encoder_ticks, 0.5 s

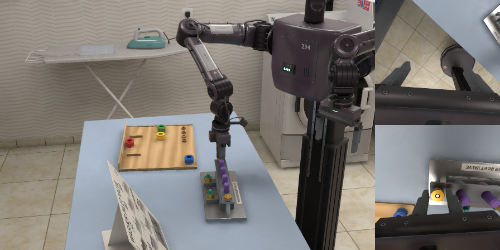R joints 100 33 -127 114 -58 -5 -162, 389 -142 949, 0 0 -100, 52 86 0, 34. L joints -11 129 15 119 -69 33 135, 400 346 1197, 0 0 -100, 0 -100 0, 110. Torso joints 854. Base. Camera 1603 1032 1861, -60 -68 -42, -74 67 -2
3188,2425,599,3346,1393,1994,204,34,1921,3521,2224,3404,1258,2428,3583,110,854,0,0,2048

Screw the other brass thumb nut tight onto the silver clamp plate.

3184,2426,603,3345,1389,1992,230,16,1921,3521,2224,3404,1258,2428,3583,110,854,0,0,2048
